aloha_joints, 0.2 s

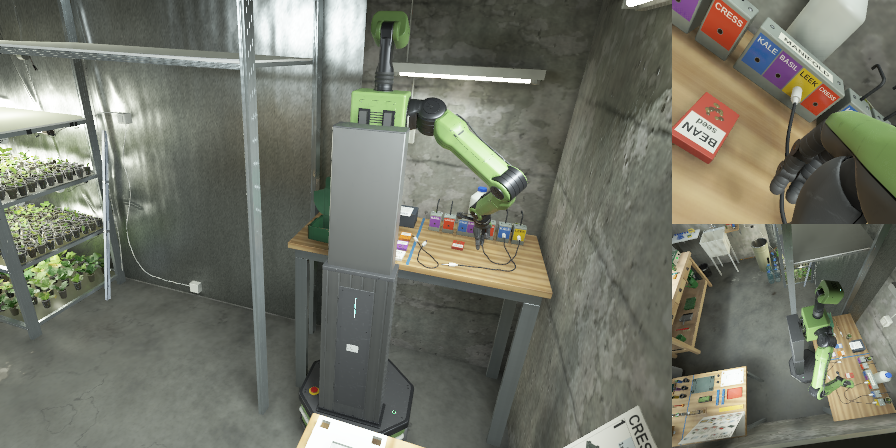R joints -45 52 107 -32 56, 268 -423 942, -2 -11 -99, 98 -19 0, 26, tips 16 26 125, 24 67 126, 6 68 125, -10 40 66. Torso joints 936. Base. Camera -1387 -258 1688, 88 25 -40, 29 -96 4
[-0.782, 0.914, 1.865, -0.557, 0.986, 0.27, 0.016, 0.026, 0.125, 0.024, 0.067, 0.126, 0.006, 0.068, 0.125, -0.010, 0.040, 0.066, 0.936, 0.000, 0.000, 0.000]

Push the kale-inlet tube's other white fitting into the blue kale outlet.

[-0.885, 0.950, 1.877, -0.406, 0.920, 0.27, 0.015, 0.026, 0.125, 0.024, 0.067, 0.126, 0.006, 0.068, 0.125, -0.010, 0.040, 0.066, 0.936, 0.000, 0.000, 0.000]
